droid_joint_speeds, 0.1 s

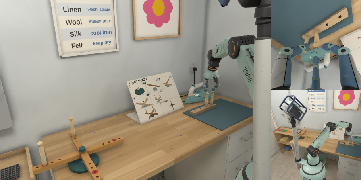R joints 33 39 65 5 55 -63, 565 -369 175, 21 -14 -97, 87 48 13, 40, tips 0 -28 146, 24 14 146, -25 14 146. Torso joints 284. Base. Camera -289 755 618, 81 -49 -31, -53 -85 -4

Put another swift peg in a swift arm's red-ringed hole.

[-0.01, 0.10, -0.04, 0.00, -0.05, 0.00, 0.72, 0.000, 0.000, 0.000, 0.000, 0.000, 0.000, 0.000, 0.000, 0.000, 0.000, 0.000, 0.000, 0.00]
